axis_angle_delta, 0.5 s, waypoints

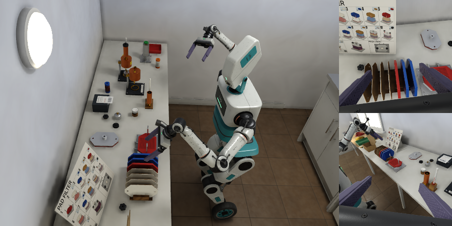R 228 -407 390, 55 67 -50, 62 -73 -28, 128. L 631 299 272, 59 -13 -80, -12 -99 7, 128. Base. Camera 755 1380 1553, -15 -72 -68, -99 14 7

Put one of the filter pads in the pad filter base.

right position: 0.0 0.0 0.0
left position: -3.7 3.3 -1.3; rotation: 0.42 0.91 -0.06 13.3
base: 0.0 0.0 0.0
